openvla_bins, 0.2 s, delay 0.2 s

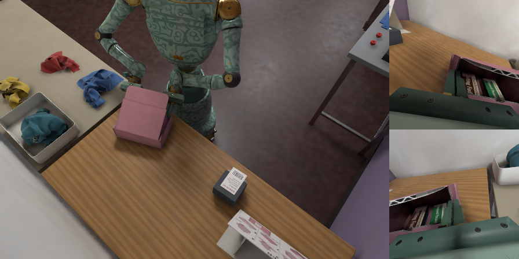R -364 -132 1497, -29 93 -23, -95 -25 17, 2. L -141 -74 1461, -28 93 -23, -96 -25 13, 2. Base. Camera 1334, 0 -50 -86

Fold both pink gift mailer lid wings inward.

127 125 115 152 136 124 0 126 125 115 151 133 125 0 128 128 128
